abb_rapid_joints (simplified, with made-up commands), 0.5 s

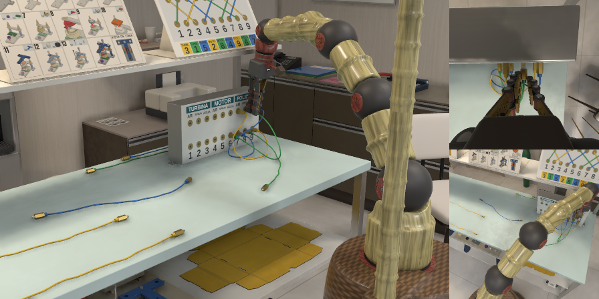R joints 27 38 8 52 5 72 -27, 747 -346 966, 19 -1 -98, -4 -100 0, 13. Torso joints 26. Base. Camera -499 1280 1467, 62 -73 -30, -76 -65 0
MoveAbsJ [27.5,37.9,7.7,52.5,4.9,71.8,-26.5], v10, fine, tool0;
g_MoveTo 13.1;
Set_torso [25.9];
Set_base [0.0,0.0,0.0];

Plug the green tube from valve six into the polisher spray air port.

MoveAbsJ [27.3,37.4,7.9,52.9,4.9,71.6,-26.4], v10, fine, tool0;
g_MoveTo 0.2;
